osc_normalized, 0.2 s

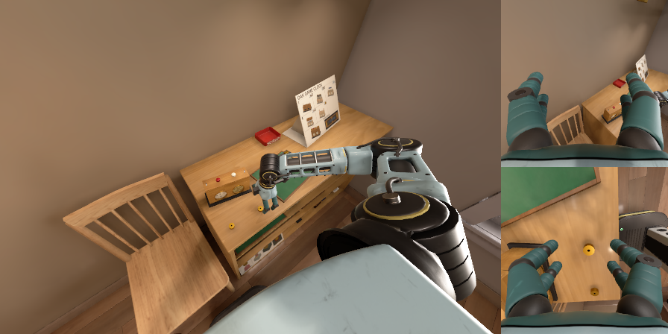R 384 -285 63, 7 -1 -100, -99 15 -7, 72, tips 18 -45 131, 19 44 131, -19 44 131, -19 -44 131. L 436 197 561, 79 -60 -14, -61 -79 -1, 112, tips 19 66 131, 19 -66 131, -19 -66 131, -19 66 131. Base. Head -33 48. Camera 118 -44 671, 55 -37 -75, -55 -83 0

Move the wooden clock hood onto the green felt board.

[0.148, 0.092, 0.172, -0.129, -0.155, 0.006, -0.30, 0.000, 0.000, 0.000, 0.000, 0.000, 0.000, 0.000, 0.000, 0.000, 0.000, 0.000, 0.000, -0.002, -0.001, 0.001, 0.000, 0.000, 0.000, -1.00, 0.000, 0.000, 0.000, 0.000, 0.000, 0.000, 0.000, 0.000, 0.000, 0.000, 0.000, 0.000, 0.000, 0.000, 0.000, 0.000, 0.000]
